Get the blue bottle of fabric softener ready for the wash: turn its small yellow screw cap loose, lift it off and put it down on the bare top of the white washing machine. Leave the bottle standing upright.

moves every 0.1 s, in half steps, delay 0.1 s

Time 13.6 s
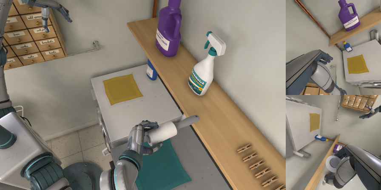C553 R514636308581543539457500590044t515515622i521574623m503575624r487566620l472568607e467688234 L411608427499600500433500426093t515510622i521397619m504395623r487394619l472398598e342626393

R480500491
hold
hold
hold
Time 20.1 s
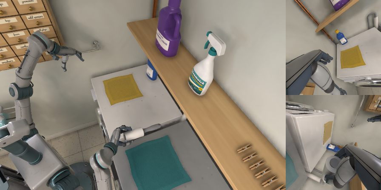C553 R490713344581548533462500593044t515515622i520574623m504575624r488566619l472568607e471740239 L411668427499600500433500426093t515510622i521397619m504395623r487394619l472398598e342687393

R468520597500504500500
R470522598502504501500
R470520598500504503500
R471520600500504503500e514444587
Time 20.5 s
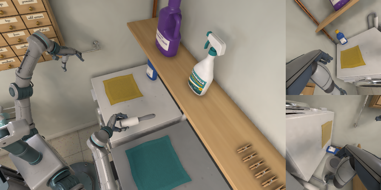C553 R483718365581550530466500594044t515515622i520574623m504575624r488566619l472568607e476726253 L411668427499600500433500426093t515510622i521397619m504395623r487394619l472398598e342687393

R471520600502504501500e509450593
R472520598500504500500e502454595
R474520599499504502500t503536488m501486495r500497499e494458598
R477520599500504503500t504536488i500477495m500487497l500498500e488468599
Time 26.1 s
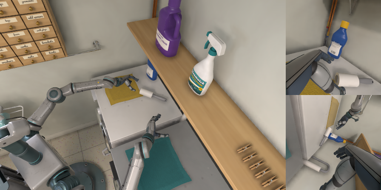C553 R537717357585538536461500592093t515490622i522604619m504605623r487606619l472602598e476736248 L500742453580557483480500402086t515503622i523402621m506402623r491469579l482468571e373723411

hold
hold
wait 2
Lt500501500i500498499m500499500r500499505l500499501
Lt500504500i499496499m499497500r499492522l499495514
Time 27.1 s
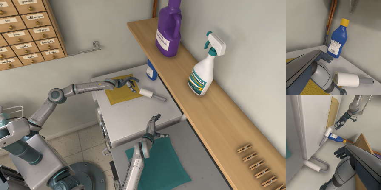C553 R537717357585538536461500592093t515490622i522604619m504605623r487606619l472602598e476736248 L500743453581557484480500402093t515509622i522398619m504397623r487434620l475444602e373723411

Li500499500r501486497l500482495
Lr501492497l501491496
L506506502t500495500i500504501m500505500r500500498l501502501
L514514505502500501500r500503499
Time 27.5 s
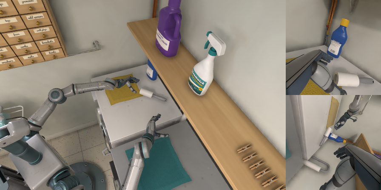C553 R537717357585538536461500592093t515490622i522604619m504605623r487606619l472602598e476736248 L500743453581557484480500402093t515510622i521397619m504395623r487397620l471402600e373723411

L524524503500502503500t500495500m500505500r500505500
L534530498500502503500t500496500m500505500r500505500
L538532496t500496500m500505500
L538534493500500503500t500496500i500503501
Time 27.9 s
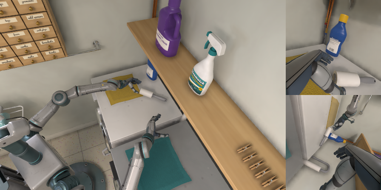C553 R537717357585538536461500592093t515490622i522604619m504605623r487606619l472602598e476736248 L505748453579558483479500402088t515504622i521401620m504401623r488402619l471405602e380727408

L534534492i500504502
L528528493502500501500
L519520493502500501500
L512514495
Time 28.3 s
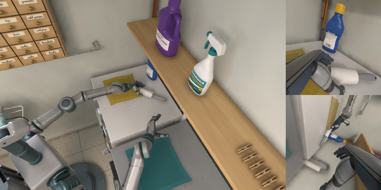C553 R537717357585538536461500592093t515490622i522604619m504605623r487606619l472602598e476736248 L512755452578560483479500402081t515500622i521405621m504405623r488404619l471405602e390734401

L508510497
hold
hold
L499500502
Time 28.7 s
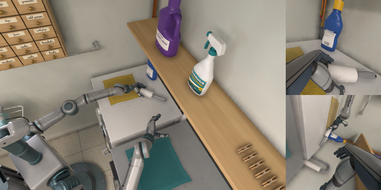C553 R537717357585538536461500592093t515490622i522604619m504605623r487606619l472602598e476736248 L514757451578560483479500402080t515500622i521405622m504405623r488404619l471405602e393736397

hold
Lt500489500i500512501m500512500r500512500l501510504
hold
Lt500490500i500511501m500512500r500512500l501510503
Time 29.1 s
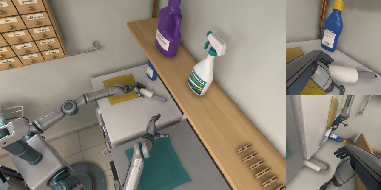C553 R537717357585538536461500592093t515490622i522604619m504605623r487606619l472602598e476736248 L514757451578560483479500402075t515497622i521408622m504408623r488407620l472408603e393736397

Lt500493500i500515501m500512500r500512500l500511503
Lt500495500i500513500m500512500r500512500l500510502
Lt500495500i500505500m500506500r500505500l500509501
Lt500500499i500510499m500502499r500510500l500509501
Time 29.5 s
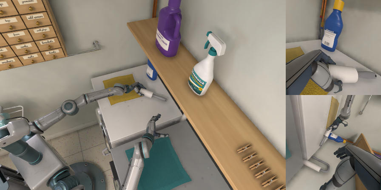C553 R537717357585538536461500592093t515490622i522604619m504605623r487606619l472602598e476736248 L514757451578560483479500402049t515488623i521426624m504423623r488424620l472422607e393736397

Lt500493499i499513499m500503499r500510500l500509500
Lt500488498i499516498m500505499r500505499l500507500
Lt500485498m500505499r500504499l500505500
Lt500484497i500515497m500505499l500504500
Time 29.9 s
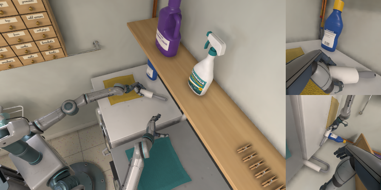C553 R537717357585538536461500592093t515490622i522604619m504605623r487606619l472602598e476736248 L514757451578560483479500402047t516490623i521430624m504426623r487431620l473433608e393736397

Lt500483497i500516497m500506499r501503499
Ll499502500
hold
Lt499485497r500502500l499502500
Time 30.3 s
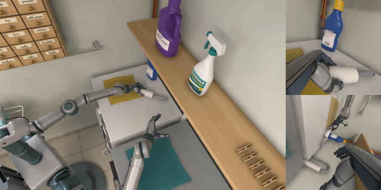C553 R537717357585538536461500592093t515490622i522604619m504605623r487606619l472602598e476736248 L514757451578560483479500402046t517490623i522430624m504427623r488431619l473437608e393736397

L500500500500500497500t499487497i499514497r500501500
L500498500498500493500
L499494502496500489500r500502499
L499490502496500483500t499486497
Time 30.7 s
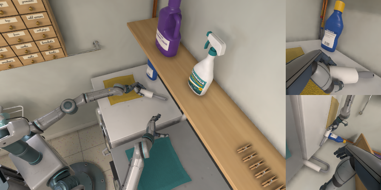C553 R537717357585538536461500592093t515490622i522604619m504605623r487606619l472602598e476736248 L514757451580557483479500402046t516490623i522430623m504427623r487431620l473438608e391736399

L499488502496500478500e472498529
L496490502496500478500
L496490502494500479500
L496488502496500478500t500486497r501500500
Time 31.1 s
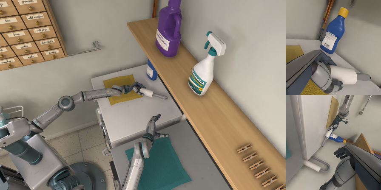C553 R537717357585538536461500592093t515490622i522604619m504605623r487606619l472602598e476736248 L514754451588544481479500402046t515490623i522430623m504427623r487432619l472438608e386735405

L496490502494500476500t501484497i499515497
L496490502493500478500t501483497i499516497r500501500
L497492500495502482500
L497494500498502485500
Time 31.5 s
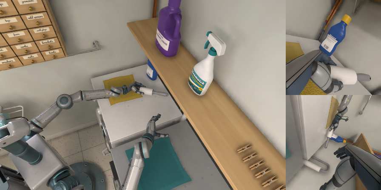C553 R537717357585538536461500592093t515490622i522604619m504605623r487606619l472602598e476736248 L513752451594528479479500402046t515490623i522430624m504427623r488431619l472438608e382734408

L499496502498500490500
hold
hold
hold
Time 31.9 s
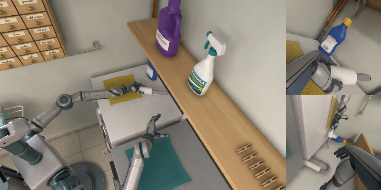C553 R537717357585538536461500592093t515490622i522604619m504605623r487606619l472602598e476736248 L513751451595523479478500402046t515490623i522430624m504427623r487431619l472438608e381738410

Lt501485497i499515497
Lt501487497i499514497
Lt501488498i499513498m500504499
Lt501489498
Li499513498
Lt501490498i499512498
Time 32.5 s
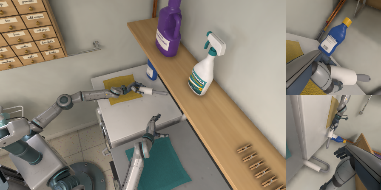C553 R537717357585538536461500592093t515490622i522604619m504605623r487606619l472602598e476736248 L513751451595523479478500402046t515490623i522431624m504428623r487432619l472438608e381738410

Li499511498m500503500
hold
hold
Lt502492498r500499500
Li500511498
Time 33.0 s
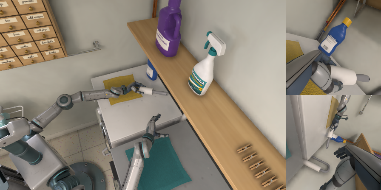C553 R537717357585538536461500592093t515490622i522604619m504605623r487606619l472602598e476736248 L513751451595523479478500402046t515490623i521430624m504427623r487432619l472438608e381738410

Lt501493498
hold
hold
Lt500494499
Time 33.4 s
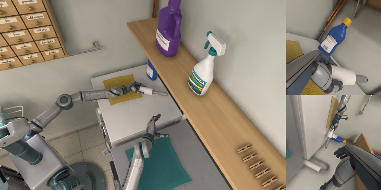C553 R537717357585538536461500592093t515490622i522604619m504605623r487606619l472602598e476736248 L513751451595523479478500402046t515490623i522430624m504427623r487431619l472438608e381738410

Li499510499
hold
Lt501494499
hold
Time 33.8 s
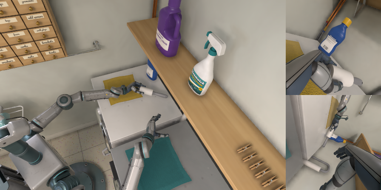C553 R537717357585538536461500592093t515490622i522604619m504605623r487606619l472602598e476736248 L513751451595523479478500402046t514490623i522431624m503428623r487431619l472438608e381738410

Li499507499
hold
hold
Lt503483497i499511498m501504499r500501500
Lt504469492i499519495m501508497r500503500
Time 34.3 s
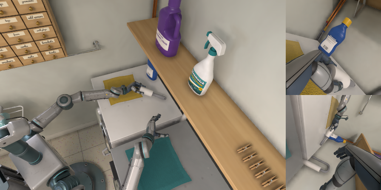C553 R537717357585538536461500592093t515490622i522604619m504605623r487606619l472602598e476736248 L513751451595523479478500402045t514490623i521433623m504428623r487431619l472438608e381738410

Lt505456485i499527492m501513496r500505499
Lt505454482i498530490m500514495r500505499
Lt505455483r501505499
Li493526491m501516494
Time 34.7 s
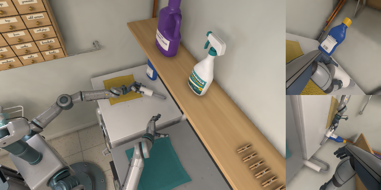C553 R537717357585538536461500592093t515490622i522604619m504605623r487606619l472602598e476736248 L513751451595523479478500402039t515486623i529437623m503427623r487434619l472438608e381738410

Lm502518494r501506498
hold
hold
Lt505457483i489524491
hold
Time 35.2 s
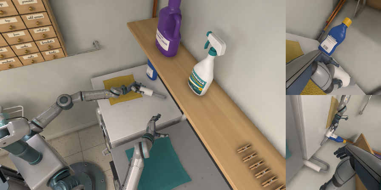C553 R537717357585538536461500592093t515490622i522604619m504605623r487606619l472602598e476736248 L513751451595523479478500402038t516486623i530439622m504427623r487433619l472438608e381738410

hold
hold
hold
L487486499501498498500
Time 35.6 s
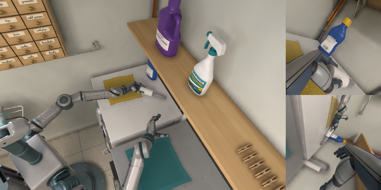C553 R537717357585538536461500592093t515490622i522604619m504605623r487606619l472602598e476736248 L513751451595523479478500402039t516485623i526436623m504427623r486433619l472438608e381738410

L472476502
L451474513498492499500e444506536
L435476523498486499500e432518541
L427486529500482500500e432528538
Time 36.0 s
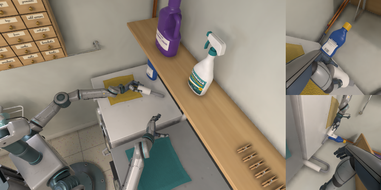C553 R537717357585538536461500592093t515490622i522604619m504605623r487606619l472602598e476735248 L508747452596522482481500402039t516485623i525436623m504427623r486433619l472438608e374738415

L425494530500478500500e438534531
L427498532500478497500e444538525
L426496533500478497500t506458483i495528490e445532521
Re502504501 L427498537501478498500e450520515
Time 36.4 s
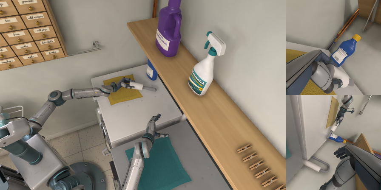C553 R537717357585538536461500592093t515490622i522604619m504605623r487606619l472602598e476736248 L491744459598521497497500400039t516485623i525436623m504427623r486433619l472438608e359745422

L430500540500476500500i497526490m501516494r502506498e454514510
L436502545498474499500t501457483i502522493m500511496r502505499e466506508
L442504551498474499500t498458483r501504499e475508504
L446504556500474500500e483504504
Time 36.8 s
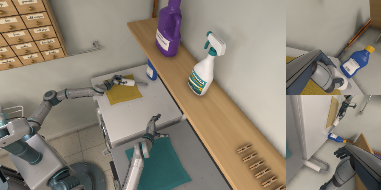C553 R537717357585538536461500592093t515490622i522604619m504605623r487606619l472602598e477736249 L476744469597521515516500401035t522484622i520438623m504432622r488435618l472438608e349748424

L450502560500472500500t496459484i499523492m501512495r501506499e489506501
L463504563500474500500e507514498
L482508569500476500500e527516494
L506510572500480500500t498460484i497519493m501514495r501510497
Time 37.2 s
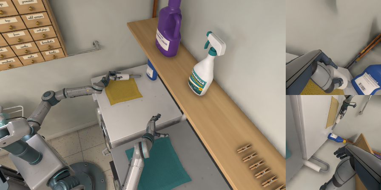C553 R537717357585538536461500592093t515490622i522604619m504605623r487606619l472602598e477736249 L465745483592521534535500406033t519484622i523441622m504430622r488432620l472438608e347750425

L530510569500484500500
L549510559500490500500
L561512543500494500500
L560508526501496498500
